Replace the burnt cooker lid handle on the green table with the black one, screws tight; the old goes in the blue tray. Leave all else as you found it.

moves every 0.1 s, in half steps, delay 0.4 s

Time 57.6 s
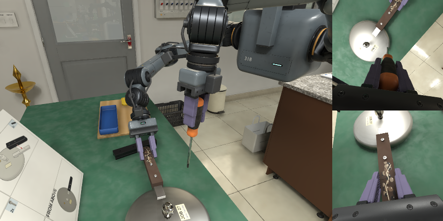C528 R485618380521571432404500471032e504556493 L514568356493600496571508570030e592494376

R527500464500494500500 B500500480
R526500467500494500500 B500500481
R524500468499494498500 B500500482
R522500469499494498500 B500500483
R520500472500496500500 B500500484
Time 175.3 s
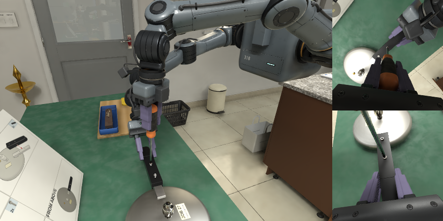C528 R485618380521571432404500471032e523550481 L489581372495600498575505566030e568503384

L501496502500494500500
L501488502500482500500
L500488500503446501500
L497494499504410503500
L499500498505396502500
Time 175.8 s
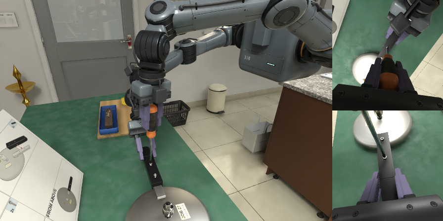C528 R485618380521571432404500471032e523550481 L489581372495600498580505560030e568503384

L499500498505394502500e494514501
L499500498505394502500e498502501
L499500498505396502500e501498502
L501500497505394502500e502498499
L500500500505394502500e500500500
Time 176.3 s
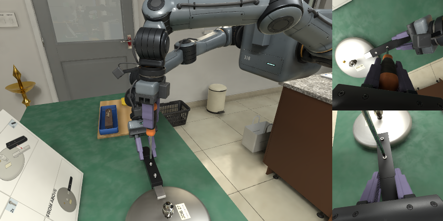C528 R485618380520571432404500471032e523550481 L489579372495600498512502599030e567507384

L500498500505394502500e500500500
L502500499505394502500e499500498
L501500497505392502500e501500497
L501500497505394502500e501500497
L502500499505394502500e501500497
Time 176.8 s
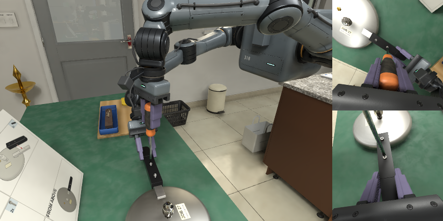C528 R485618380521571432404500471032e523551481 L489579372495600498422497562030e567506384

L503500501505394502500e502496499
L503498501505394502500e502496499
L501498502505394502500e500498500
L500500500505394502500e501504497
L501500502505394502500e503502496
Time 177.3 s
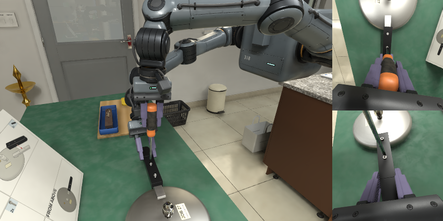C528 R485618380521571432404500471032e523551481 L489580371495600498407494464030e567506384

L503500501505394502500e502496499
L500500500505394502500e501496502
L500500500505394502500e500500500
L499498503505392502500e502500499
L499498503506392504500
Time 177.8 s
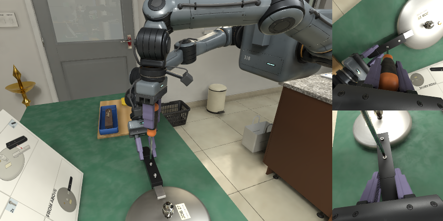C528 R485618380521571432404500471032e523551481 L490579372495600498483497402030e568506383

L500502500505402502500
L499510498504440500500
L498514501500488500500
L500510500497542499500e507488496
L501506497496588500500
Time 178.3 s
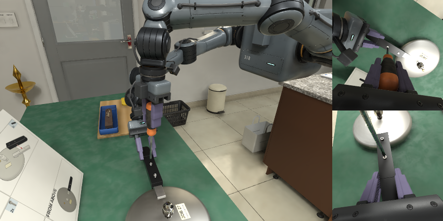C528 R485618380521571432404500471032e523550481 L489580372495600498574503433030e567508383

L501504497495606498500
L499504498495610498500
L500504500493610499500
L500504500493610499500e505488502
L499504498493608499500e501498502
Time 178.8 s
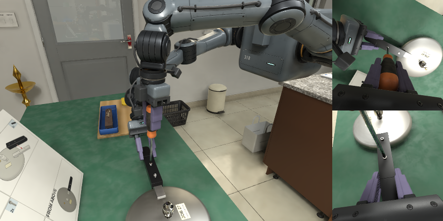C528 R485618380521571432404500471032e523550481 L489581372495600499537501407030e568506383

L499504498493608499500e498502501
L499504498493610499500e497502499
L497504499493610499500e496500502
L497504499495610498500e496504502
L497504499493610499500e498504501
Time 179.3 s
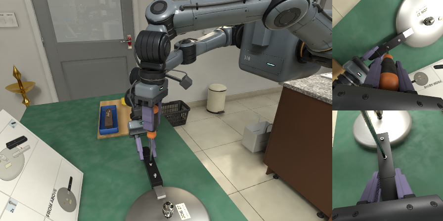C528 R485618380521571432404500471032e523551481 L489581371495600499438496422030e569503384

L497504499493610499500e500502500
L497504499493610499500e499502498
L498504501493608499500e501502497
L498504501493608499500e502500499
L498504501495610498500e502500499
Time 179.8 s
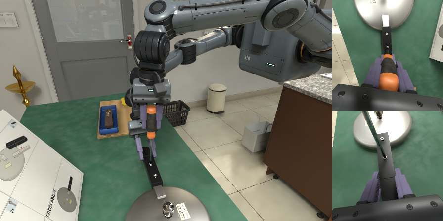C528 R485618380521571432404500471032e523551481 L489581371495600499401496515030e568504384

L500504500495610498500e501500497
L500504500495610498500e504502494
L500504500495610498500e503500496
L500504500495610498500e501500497
L501504502493610499500e501498497
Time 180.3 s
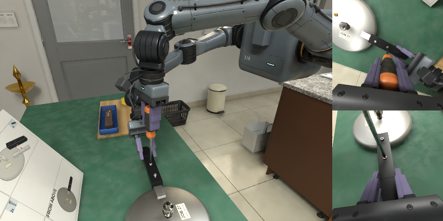C528 R485618380521571432404500471032e523550481 L489581372495600498463500593030e568504385

L501504502495608498500e503500496
L500504500495602498500e503502496
L500504500497564499500
hold
hold
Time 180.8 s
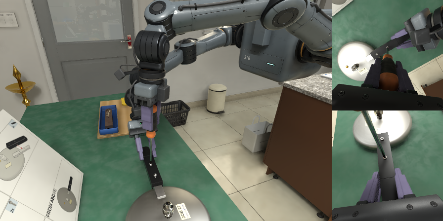C528 R485618380521571432404500471032e523550481 L489581372495600498562504579030e568503385

hold
L500496500500494500500
L500488500501482502500
L500488500503446501500
L499494498504410503500
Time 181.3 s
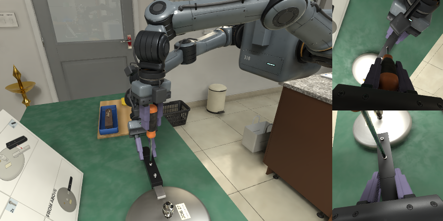C528 R485618380521571432404500471032e523550481 L489581372495600498581505559030e568503385

L497500499505396502500
L501500497505394502500e494512501
L500500500505394502500e500500500
L499500498505394502500e501496502
L499500498505396502500
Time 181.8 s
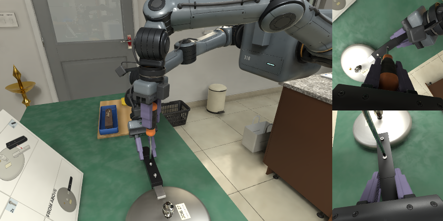C528 R485618380521571432404500471032e523550481 L489579372495600498532503595030e567507384

L499498498505394502500e500500500
L502500499505392502500e504494498
L502498499505394502500e503498496
L502500499505394502500e499502498
L502500499505394502500e500498500
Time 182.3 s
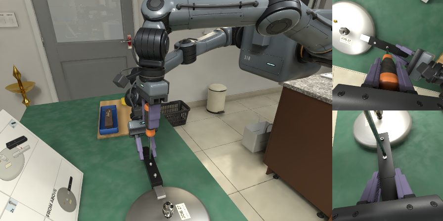C528 R485618380521571432404500471032e523550481 L489580371495600499435498576030e567507384

L502500499505394502500e502498499
L502500499505394502500e501498497
L500500500505392502500e500498500
L501500502505394502500e502498499
L503500501505394502500e501500497
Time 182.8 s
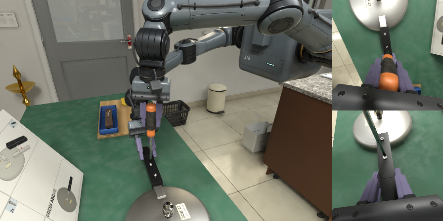C528 R485618380521571432404500471032e523551481 L489579371495600498401495484030e567506384

L502498499505394502500e503502496
L500500500505394502500e502500499
L501500502505392502500e502500499
L501498502505394502500e502498499
L500500500505394502500e502498499
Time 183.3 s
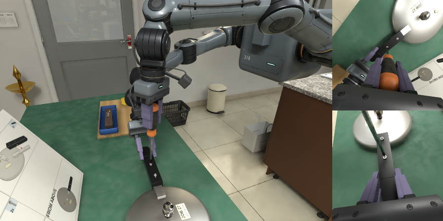C528 R485618380521571432404500471032e523550481 L489579371495600498463496407030e567506383

L498500501505394502500
L499502503505400502500
L498508501504438503500
L499514498501488502500
L501510497497544499500e505490497
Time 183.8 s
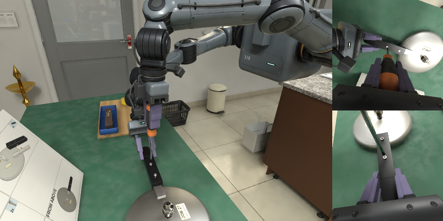C528 R485618380521571432404500471032e523550481 L489579372495600498561501421030e567507383

L499506498495588498500e508478503
L500504500493606499500
L499504498493610499500
L499504498495610498500
L499504498493610499500e501494502
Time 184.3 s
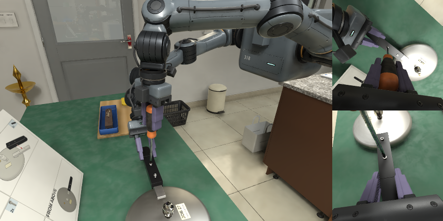C528 R485618380521571432404500471032e523550481 L489581372495600499555502417030e567507383

L499504498493608499500
L499504498493608499500e498500501
L499504498493610499500e496502502
L497504499493610499500e498502501
L497504499493608499500e498504501
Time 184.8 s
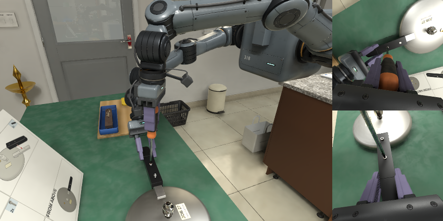C528 R485618380521571432404500471032e523550481 L489581371495600499456497410030e569503384

L497504499493610499500e498504501
L497504499493610499500e499502498
L498504501493608499500e499502498
L498504501493610499500e499502498
L498504501495610498500e500502500
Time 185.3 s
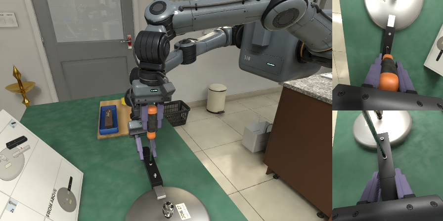C528 R485618380521571432404500471032e523551481 L489581371495600499400495494030e568504384

L497504499495610498500e504500498
L498504501495610498500e505498497
L500504500493608499500e503500496
L500504500494608501500e499502494
L500504500495610498500e503500496
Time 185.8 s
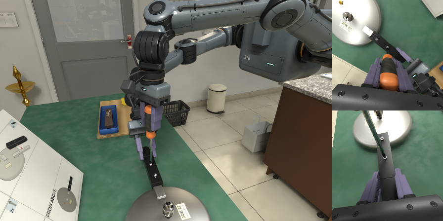C528 R485618380521571432404500471032e523550481 L489581371495600499445499583030e568504385

L500504500495610498500e501500497
L501504502493610499500e503498496
L500504500496602500500e504500494
L500504500497564499500
hold
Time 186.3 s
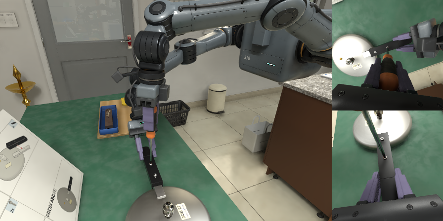C528 R485618380521571432404500471032e523550481 L489581372495600498544503590030e568504385

L500504500498504501500
hold
hold
L500496500500494500500
L500488500501480502500
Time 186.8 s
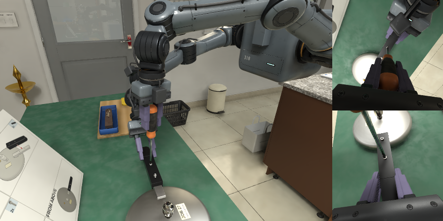C528 R485618380521571432404500471032e523551481 L489581372495600498581505558030e568503385

L500488500503446501500
L499494498503412501500
L498500501505396502500
L499500498505394502500e496512500
L499500498505394502500e498500501
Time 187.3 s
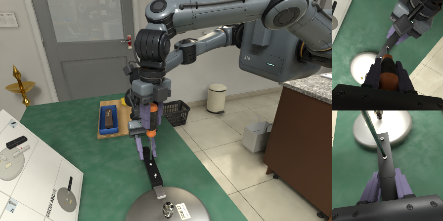C528 R485618380521571432404500471032e523551481 L489580372495600498567505574030e568504384

L500500500505394502500e500500500
L501500497505394502500e498502501
L501500497505394502500e500500500
L500500500504394503500e502496499
L499500498504394503500e502496499
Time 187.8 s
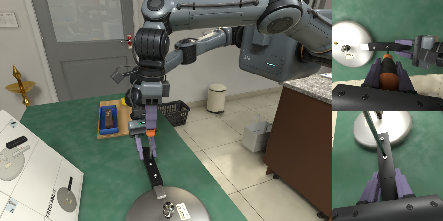C528 R485618380521571432404500471032e523550481 L489580372495600498472500596030e567507384

L501498497505394502500e500500500
L502498499505394502500e503502496
L502500499505392502500e503500496
L501500502505394502500e504498498
L501500502505394502500e502498499
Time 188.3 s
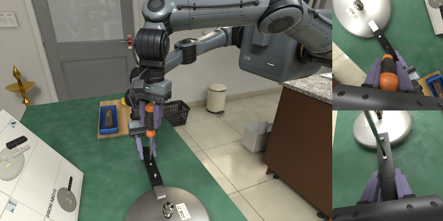C528 R485618380521571432404500471032e523550481 L489580371495600498403496525030e567506384

L500500500505394502500e502502499
L502500499505394502500e502498499
L503498501505394502500e504500496
L501498502506394504500e502500495
L500500500506394504500e500502496
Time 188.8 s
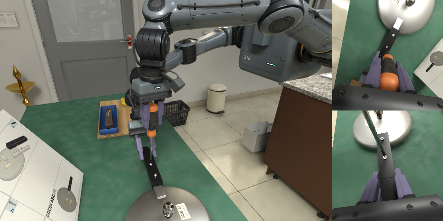C528 R485618380521571432404500471032e523550481 L489580371495600498429495430030e567506384

L500500500505394502500e501496502
L501500502505394502500e499498503
L499500503505394502500e498506501
L498500501505400502500
L498508501504438503500
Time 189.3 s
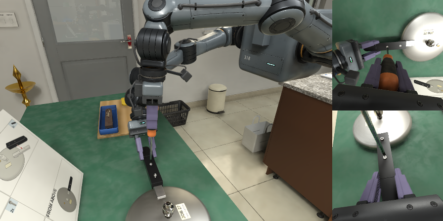C528 R485618380521571432404500471032e523551481 L490580371495600498524499403030e568506383

L500514500501488502500
L501510497497544499500
L499506498495588498500
L499506498495606498500
L499504498495610498500
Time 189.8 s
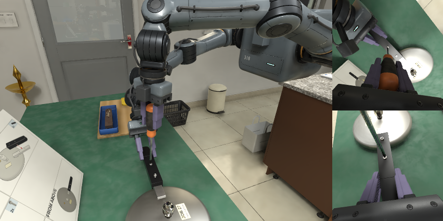C528 R485618380521571432404500471032e523550481 L489581372495600498579503438030e567509382

L499504498493610499500
L499504498493610499500
L499504498493608499500e502496499
L499504498493610499500e497504499
L497504499493610499500
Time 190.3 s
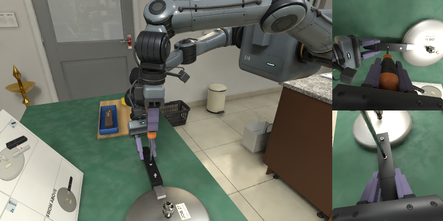C528 R485618380521571432404500471032e523551481 L489581371495600499496499400030e568504383

L497504499493610499500e499498503
L497504499493610499500e497506499
L497504499493610499500e497504499
L497504499493610499500e501504497
L497504499493610499500e500502500
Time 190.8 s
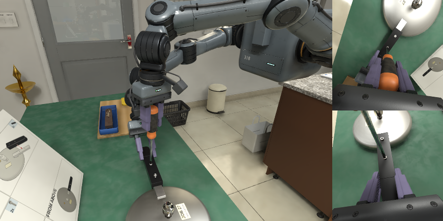C528 R485618380521571432404500471032e523550481 L489581371495600499412495454030e568503384

L498504501493610499500e500502500
L498504501493610499500e501502497
L498504501495610498500e500500500
L498504501495610498500e501500497
L500504500496608500500e501504493
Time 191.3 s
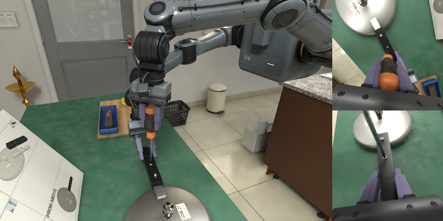C528 R485618380521571432404500471032e523551481 L489581371495600498416497553030e568504385

L500504500496610500500
L500504500495610498500e505496497
L499504503493610499500e500506496
L500504500495610498500e501502497
L500504500496602500500e502500495
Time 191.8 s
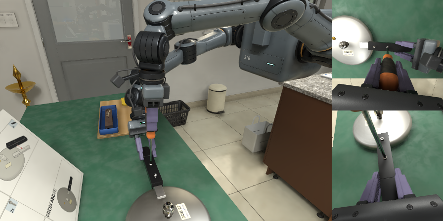C528 R485618380521571432404500471032e523551481 L489581372495600499504501600030e568503384

L500504500496562500500
L500504500498522501500
hold
L500504500500502500500
hold
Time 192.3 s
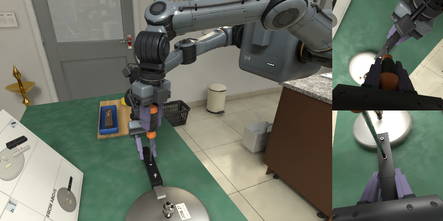C528 R485618380521571432404500471032e523551481 L489581372495600498580505560030e568504384

hold
L500496500500494500500
L500488500501480502500
L500488500503446501500
L497494499505412502500
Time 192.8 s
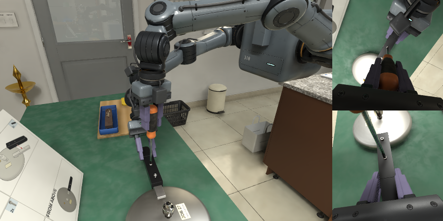C528 R485618380521571433404500471032e523551481 L489581372495600498581505559030e568503384

L498500501505396502500
L501500497504394500500e495510503
L499500498505394502500e498500501
L499500498504394503500e500500500
L501500497505394502500e500500500
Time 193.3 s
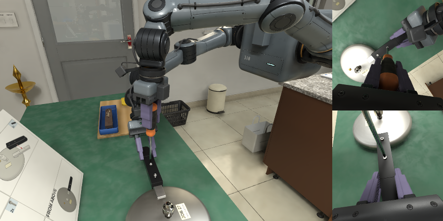C528 R485618380521571432404500471032e523551481 L489580372495600499532503595030e567507384

L500498500505394502500e501496502
L499498498505394502500e500500500
L499500498505394502500e500502500
L501502497505394502500e501500497
L502500499505394502500e503498496
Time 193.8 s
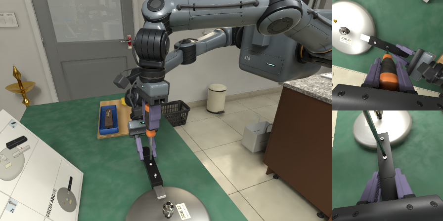C528 R485618380521571432404500471032e523551481 L489580371495600498436498576030e567507384

L502500499505394502500e503498496
L503498501505394502500e502498499
L503498501505394502500e502498499
L503500501505392502500e501500497
L500500500505394502500e501502497
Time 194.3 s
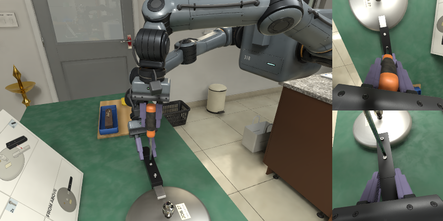C528 R485618380521571432404500471032e523550481 L489580371495600498401495484030e567507384

L500500500505394502500e500500500
L500500500505392502500e502500499
L501500502505394502500e502498499
L501500502505394502500e502500499
L500498500505394502500e502500499
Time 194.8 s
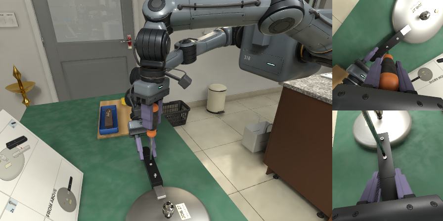C528 R485618380521571432404500471032e523550481 L489580371495600498463496407030e567506383

L500500500505392502500e501506497
L498502501505402502500
L498508501504440503500
L498514501501488502500
L501512497497542499500
